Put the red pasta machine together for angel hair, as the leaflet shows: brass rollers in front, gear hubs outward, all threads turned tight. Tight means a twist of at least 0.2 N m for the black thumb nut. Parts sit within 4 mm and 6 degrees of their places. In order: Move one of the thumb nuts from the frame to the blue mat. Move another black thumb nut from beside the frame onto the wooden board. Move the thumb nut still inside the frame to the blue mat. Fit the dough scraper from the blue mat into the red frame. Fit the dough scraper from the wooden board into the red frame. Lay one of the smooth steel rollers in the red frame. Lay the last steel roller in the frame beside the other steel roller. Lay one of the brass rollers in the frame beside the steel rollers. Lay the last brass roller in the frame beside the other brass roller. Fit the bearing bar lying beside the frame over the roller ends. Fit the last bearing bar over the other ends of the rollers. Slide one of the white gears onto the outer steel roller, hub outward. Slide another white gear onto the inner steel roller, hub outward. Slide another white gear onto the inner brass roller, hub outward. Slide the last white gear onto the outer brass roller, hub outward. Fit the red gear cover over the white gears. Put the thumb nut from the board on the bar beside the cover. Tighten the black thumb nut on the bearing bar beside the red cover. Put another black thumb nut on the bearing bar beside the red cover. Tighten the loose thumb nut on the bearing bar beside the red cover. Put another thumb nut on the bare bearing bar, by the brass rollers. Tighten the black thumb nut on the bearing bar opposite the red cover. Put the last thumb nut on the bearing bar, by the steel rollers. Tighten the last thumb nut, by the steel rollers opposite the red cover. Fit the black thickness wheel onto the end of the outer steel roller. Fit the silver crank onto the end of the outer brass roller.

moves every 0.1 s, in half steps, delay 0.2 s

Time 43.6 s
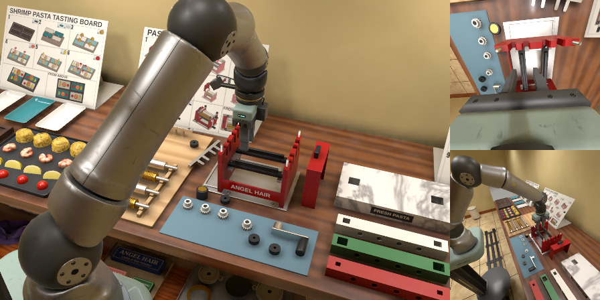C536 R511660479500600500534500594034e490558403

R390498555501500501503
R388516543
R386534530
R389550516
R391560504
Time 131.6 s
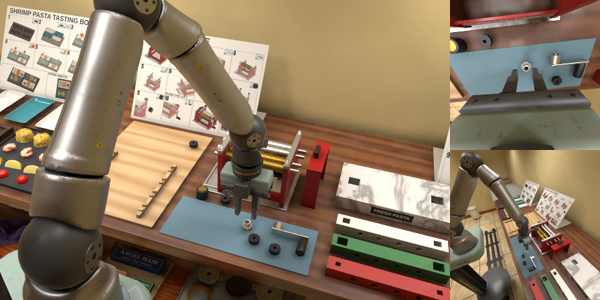C536 R513685438502600499594498465030e461554418

R499514499
R499528499501500501500
R499530499
R500526497
R500516500
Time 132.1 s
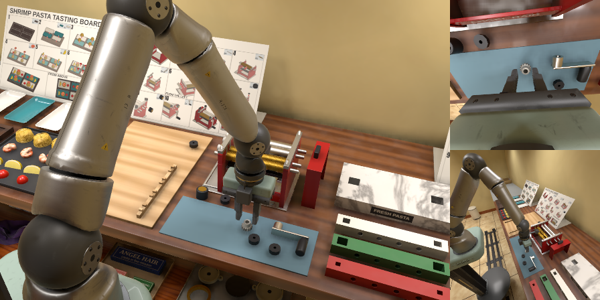C536 R513690438500600500594500465030e465556418

hold
R500500500
R500500500500500500470
R500500500
hold
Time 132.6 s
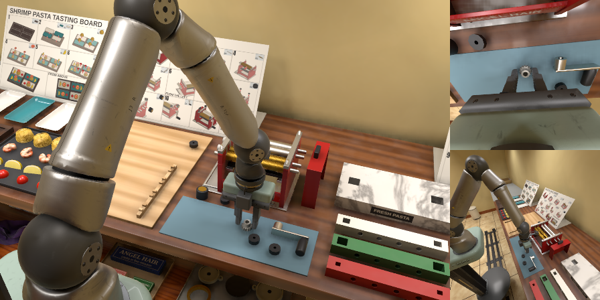C536 R513692438500600500594500465030e467558420

hold
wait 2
R494474500497500497500
R486448500497500492500
R462448502492498479500e415466491
R448462506486500468500e387476503
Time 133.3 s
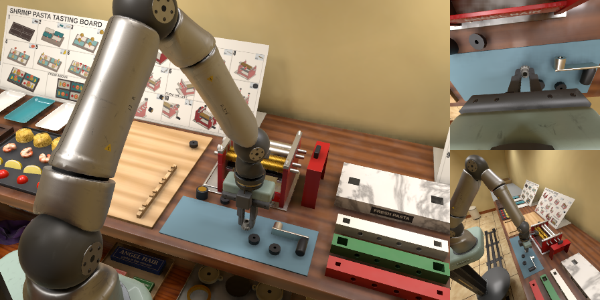C536 R513690438501600500594499465016e465556419

R444472513483500462500e370494515
R454480525483500459500e359522532
R466488536483500457500e351548543
R469490542483500454500e347568545
R466488553477500443500e331600544
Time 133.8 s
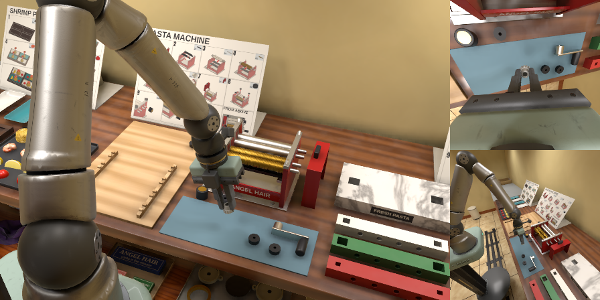C536 R501680440529595489589469467016e435553420

R461484570473498430500e327636540
R458480582471498423500e349656531
R461478584473500421500e383672527
R476478593473500424500e424682530
R488478599473498430500
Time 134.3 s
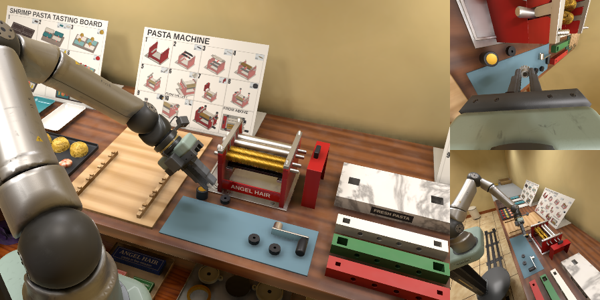C536 R490675457575560472556420480016e392582431

R501484583479500444500
R511490561486500462500
R512496534491500480500
hold
R503500500
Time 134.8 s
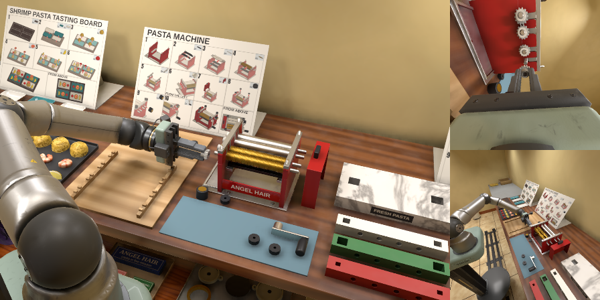C536 R487670480594503466503400498016e384622438

hold
hold
hold
R501502499
R506502497
R510502496
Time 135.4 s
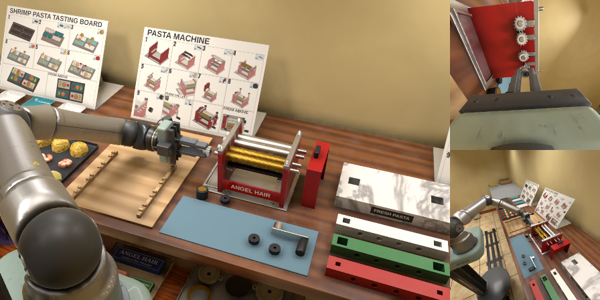C536 R488670482594500466500400500016e386624439

R511500497
R511500497
R510500496
R510500496
R510500496
